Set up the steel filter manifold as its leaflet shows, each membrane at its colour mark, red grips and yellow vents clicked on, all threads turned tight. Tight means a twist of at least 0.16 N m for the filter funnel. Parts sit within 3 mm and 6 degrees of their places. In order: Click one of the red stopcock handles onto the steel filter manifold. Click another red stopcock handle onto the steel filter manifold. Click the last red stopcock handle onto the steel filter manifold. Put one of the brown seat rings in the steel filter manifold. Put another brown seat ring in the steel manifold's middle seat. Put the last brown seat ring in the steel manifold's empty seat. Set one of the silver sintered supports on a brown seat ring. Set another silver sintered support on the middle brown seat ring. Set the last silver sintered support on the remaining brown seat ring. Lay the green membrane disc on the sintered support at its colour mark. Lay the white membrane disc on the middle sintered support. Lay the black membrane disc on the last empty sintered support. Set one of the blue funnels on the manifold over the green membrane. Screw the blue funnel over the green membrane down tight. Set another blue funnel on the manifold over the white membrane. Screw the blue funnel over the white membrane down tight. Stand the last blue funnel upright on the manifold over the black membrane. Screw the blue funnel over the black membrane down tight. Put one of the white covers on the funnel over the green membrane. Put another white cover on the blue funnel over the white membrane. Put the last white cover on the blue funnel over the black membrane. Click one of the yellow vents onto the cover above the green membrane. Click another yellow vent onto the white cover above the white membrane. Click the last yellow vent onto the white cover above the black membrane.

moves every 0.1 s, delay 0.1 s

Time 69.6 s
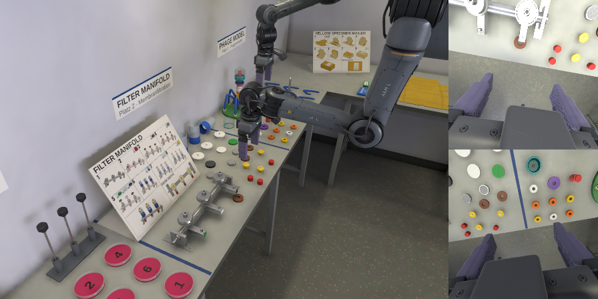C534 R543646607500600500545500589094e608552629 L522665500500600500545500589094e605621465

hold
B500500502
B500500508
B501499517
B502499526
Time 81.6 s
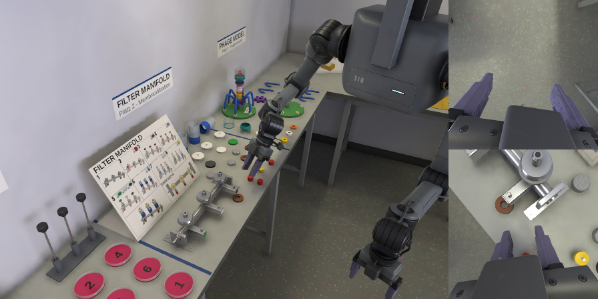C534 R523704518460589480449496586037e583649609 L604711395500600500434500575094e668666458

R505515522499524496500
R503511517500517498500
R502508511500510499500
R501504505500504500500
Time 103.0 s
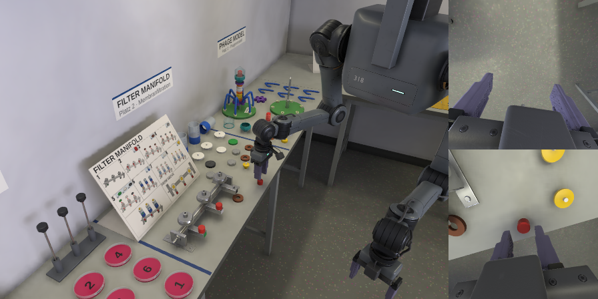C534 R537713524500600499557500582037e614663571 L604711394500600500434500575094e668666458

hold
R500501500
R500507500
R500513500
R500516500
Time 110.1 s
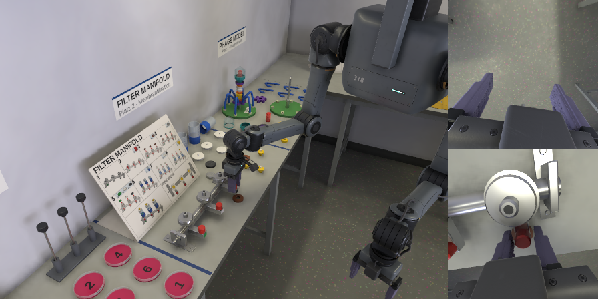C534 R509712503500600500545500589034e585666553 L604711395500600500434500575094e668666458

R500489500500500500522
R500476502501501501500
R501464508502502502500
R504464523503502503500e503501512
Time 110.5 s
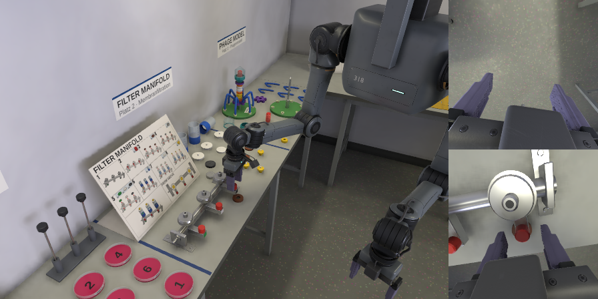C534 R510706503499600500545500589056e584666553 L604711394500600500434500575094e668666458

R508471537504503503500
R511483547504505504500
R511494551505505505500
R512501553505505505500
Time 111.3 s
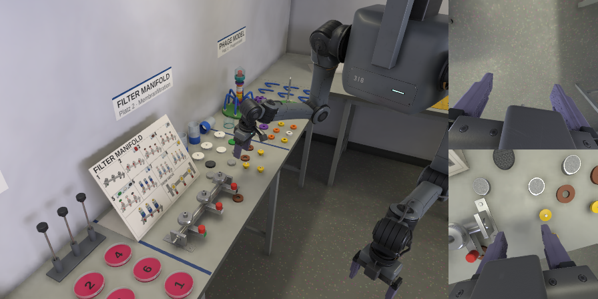C534 R517695541485598514557497582056e600663580 L604711394500600500434500575094e668666458

R511513551505506506500
R511514550505505507500
R511516550505504507500
R510517550504505506500
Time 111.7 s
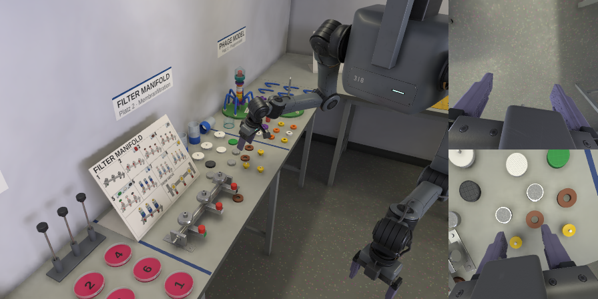C534 R521700562478595521563497578056e614655596 L604711394500600500434500575094e668666458

R510517548503504505500
R510516541503503505500
R508514533502502504500
R504509523501501502500
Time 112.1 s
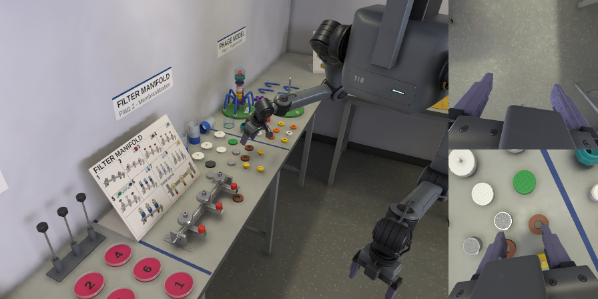C534 R526708585470591528568499573056e625646603 L604711394500600500434500575094e668666458

R503506512501501501500e505495503
R501503505e499494509
hold
R500500500
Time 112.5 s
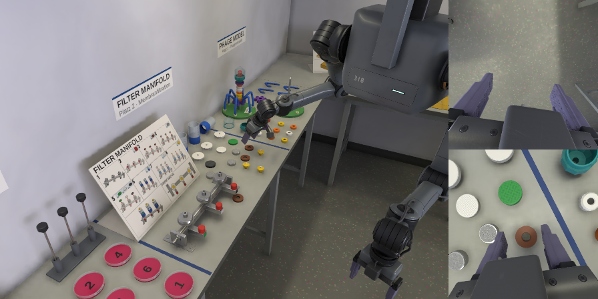C534 R527711592469590530569500572056e629644603 L604711394500600500434500575094e668666458

hold
hold
hold
R500508500
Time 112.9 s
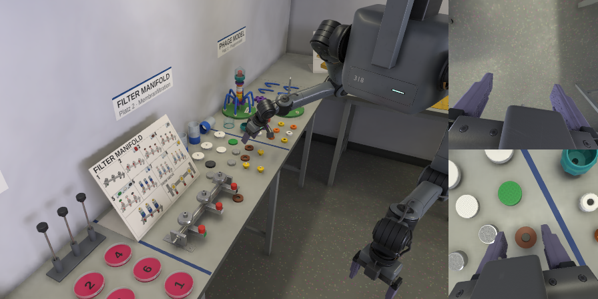C534 R527711592469590530569500572056e629644603 L604711395500600500434500575094e668666458

R500515500
R500519501
R500519500
R500515499
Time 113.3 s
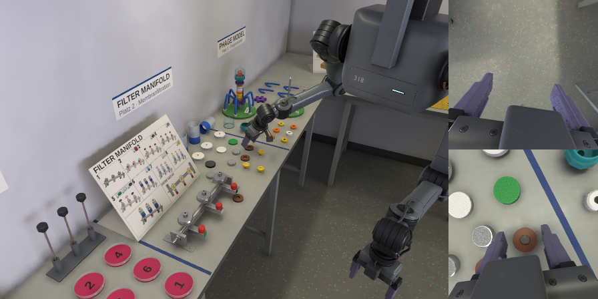C534 R527718592469590530569500572056e626644605 L604711395500600500434500575094e668666458

R500509500
hold
R500501500
R500500500500500500475
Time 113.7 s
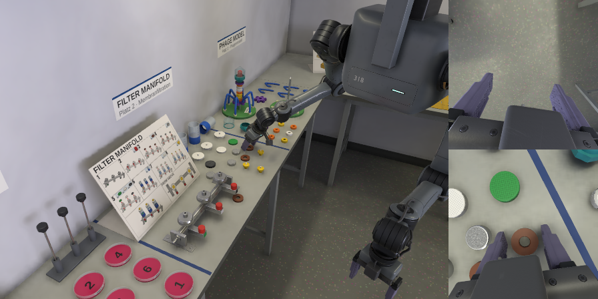C534 R527721592469590530569500572056e625644606 L604711394500600500434500575094e668666458

hold
hold
hold
hold
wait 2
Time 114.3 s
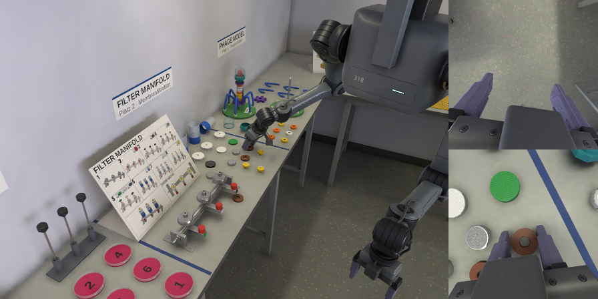C534 R527721592469590530569500572043e625644606 L604711394500600500434500575094e668666458

hold
R500495500
R499489497
R493482485500499500500
R486476470499497500500
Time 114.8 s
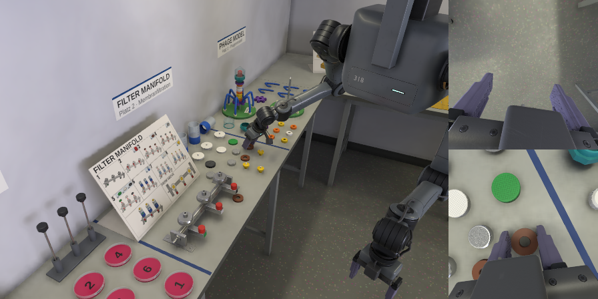C534 R527719592469590530569500572043e625644606 L604711395500600500434500575094e668666458

R480475460499496500500
R478478455500495499500
R478480454500495499500
R478482453499495500500
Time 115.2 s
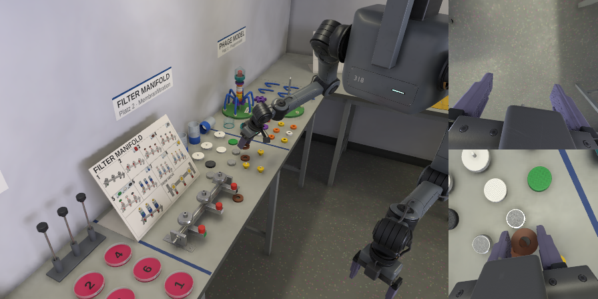C534 R519709575467590528565500576043e611646610 L604711394500600500434500575094e668666458

R478484452499494500500
R478484452500493499500e461517480
R477485452500493499500
R477486451499493499500
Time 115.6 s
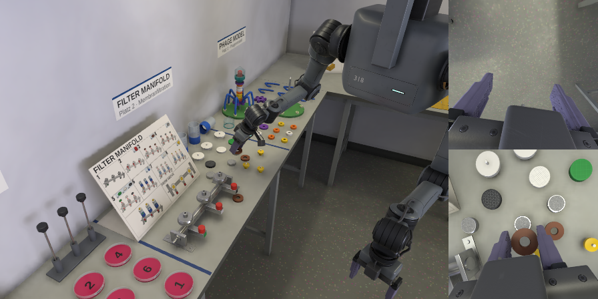C534 R510701554465590525557500582043e591652606 L604711395500600500434500575094e668666458

R477487451499493500500
R478488451499493500500
R477488452500493500500
R477489451500492500500
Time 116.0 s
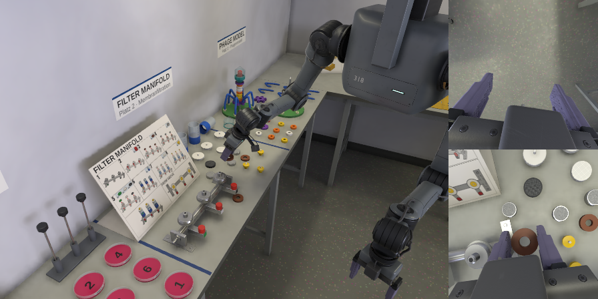C534 R500695533463591520548500587043e575657592 L604711394500600500434500575094e668666458

R476490450499492500500
R477491450499493500500
R477492450500493500500
R477493451500493501500
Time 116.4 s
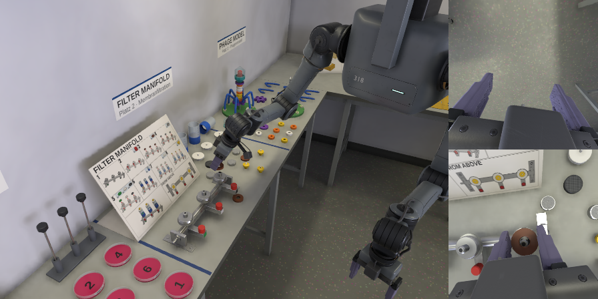C534 R490691510462591516538500592043e562659574 L604711394500600500434500575094e668666458

R477495450499493501500
R477496450499493500500
R477498450500493500500
R477500450500494501500
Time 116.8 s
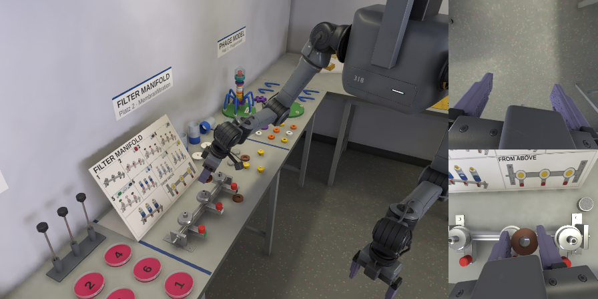C534 R480688488460591512528500596043e551655556 L604711395500600500434500575094e668666458

R477502451500495501500
R478505452499495501500
R481507458499495501500
R485508467
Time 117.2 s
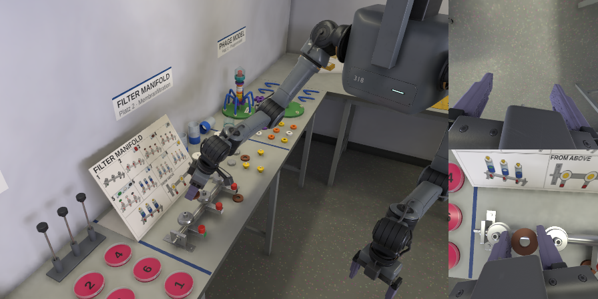C534 R470689466458590509520500598043e543647537 L604711394500600500434500575094e668666458

R489507478500498500500
R494505487
R498503495
hold
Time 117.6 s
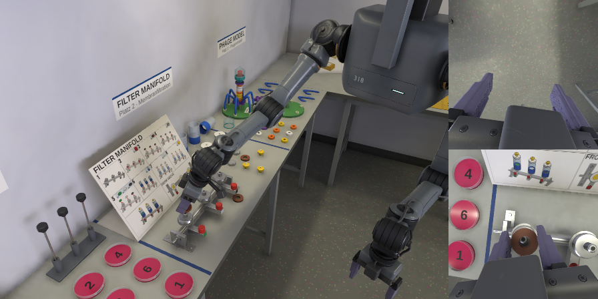C534 R465692455457590508517499599043e540639525 L604711394500600500434500575094e668666458

hold
hold
R500504500
R500509500
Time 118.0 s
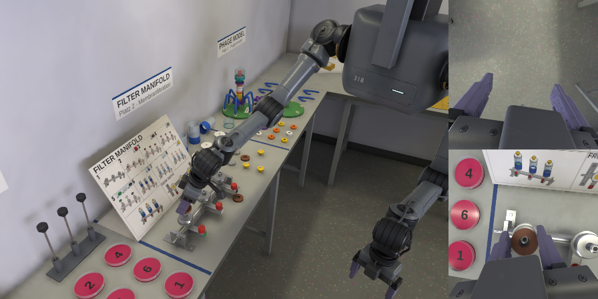C534 R465692455457590508517500599043e540639525 L604711395500600500434500575094e668666458

R500511500
R500510500
R500508499
R500505499
